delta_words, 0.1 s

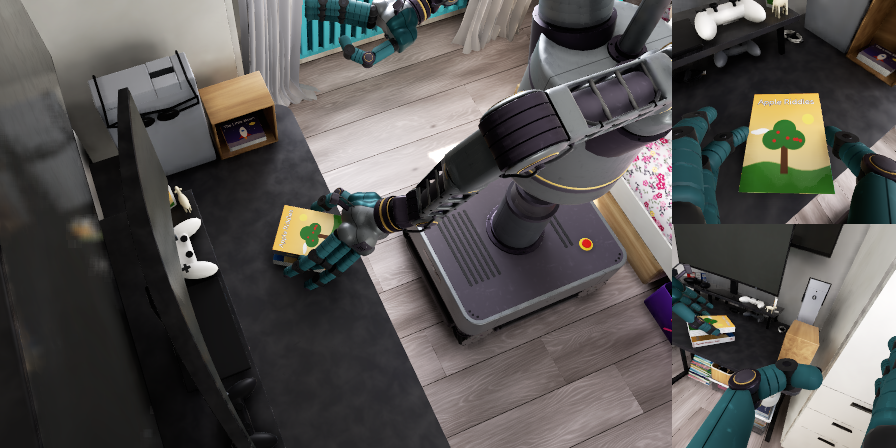R 34 1373 1171, -80 16 -57, -59 -27 76, 102, tips 0 34 183, 37 164 206, 0 164 206, -37 164 206. L -37 1519 724, -73 68 12, 20 4 98, 123, tips 0 81 232, 37 -124 232, 0 -71 234, -37 -124 232. Camera 1602, 1 90 44, 100 -2 0

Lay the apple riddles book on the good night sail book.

R right 0 tipaway 0 open 1t500499499i500500500m500500500r500500500 L down 4 near 1 tipaway 0 close 15t500476499i500500500m500534495r500500500
